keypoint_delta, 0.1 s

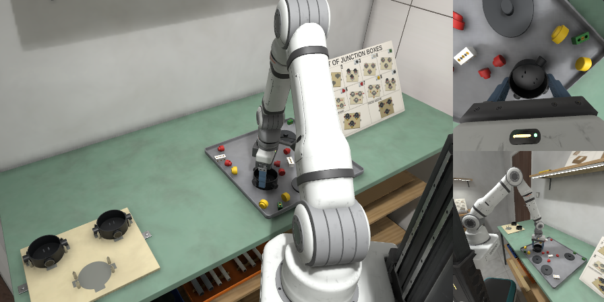R 127 790 912, 0 100 1, -32 1 -95, 78. Base. Camera 824, 0 60 80, 100 0 0

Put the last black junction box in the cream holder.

R498476499498500496502500504
